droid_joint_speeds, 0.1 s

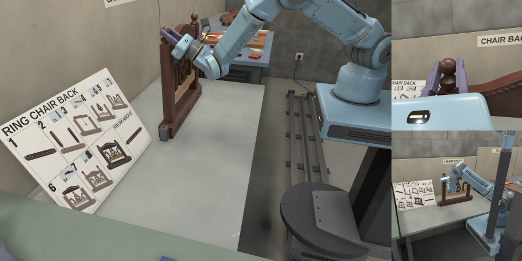R joints -38 57 -29 101 63 -112 -139, 716 179 380, 83 7 56, 0 -99 12, 29. Torso joints 517. Base. Camera 386 1045 573, 22 -82 -53, -96 -27 1

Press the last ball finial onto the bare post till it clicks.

[0.01, 0.05, 0.01, -0.03, 0.02, -0.01, 0.01, 0.99, 0.000, 0.000, 0.000, 0.00]
